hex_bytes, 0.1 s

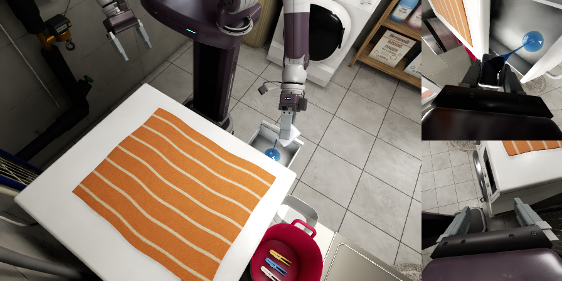R -218 623 712, 44 76 -48, -64 -11 -76, 94. L 273 663 418, -5 61 -79, 49 71 51, 49. Camera 1700, 5 86 51, 100 -6 0

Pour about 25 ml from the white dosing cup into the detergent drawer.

80080080080080080000081A8097F787E7A588D883
